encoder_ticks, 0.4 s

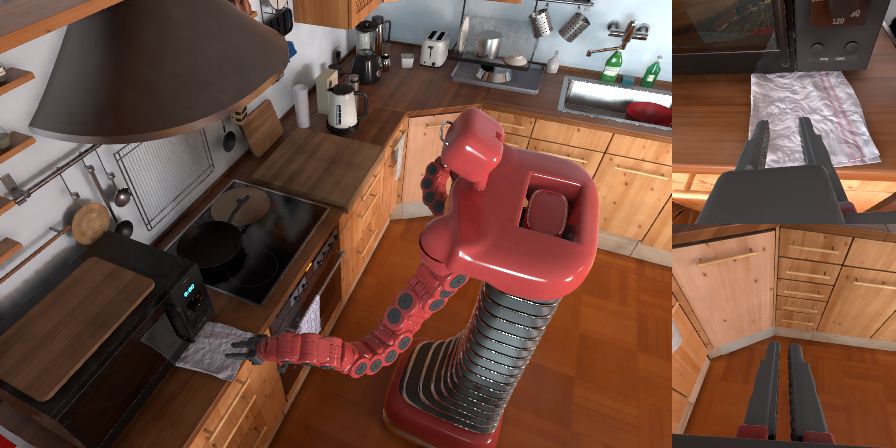R joints 82 15 -30 33 -65 -34 145, 183 -739 1048, 4 -81 -59, -100 -5 0, 8. L joints 49 15 8 24 52 -29 -24, 634 568 987, 86 10 -50, 11 -99 0, 28. Torso joints 608. Camera 12 1071 2206, 32 -64 -69, -91 -42 -3
2987,2223,1706,2425,1308,1663,3696,8,2603,2223,2142,2319,2640,1713,1777,28,608

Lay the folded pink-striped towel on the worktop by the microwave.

2986,2222,1705,2425,1309,1664,3696,9,2655,2237,2168,2371,2742,1619,1958,28,609
